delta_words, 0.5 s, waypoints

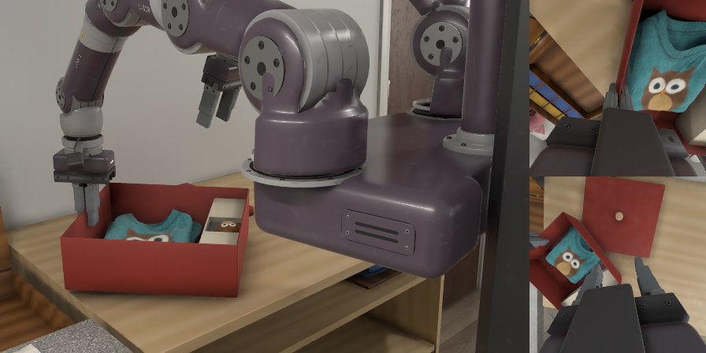R -106 212 1163, -33 92 19, 49 -1 87, 59. L -327 362 999, -5 100 4, 100 5 -4, 7. Base. Camera 456, -1 28 96, 100 2 0

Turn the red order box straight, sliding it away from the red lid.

R right 0 L right 2 up 6 tipleft 1 close 1 B500500500
